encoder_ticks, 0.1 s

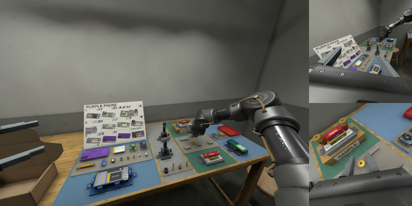R joints -57 133 29 93 -43 -30 -13, 656 -571 52, 61 -47 -64, -60 -80 0, 35. L joints 57 53 -16 120 -53 10 -108, 534 205 309, 46 -88 -7, -84 -41 -36, 110. Torso joints 589. Base. Camera 137 -35 509, 88 -36 -31, -38 -92 0
1397,3558,2380,3108,1561,1709,1896,35,2695,2651,1868,3418,1446,2161,820,110,589,0,0,2048

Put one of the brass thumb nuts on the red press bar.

1420,3517,2358,3129,1648,1720,1778,35,2695,2651,1868,3418,1446,2160,821,110,589,0,0,2048
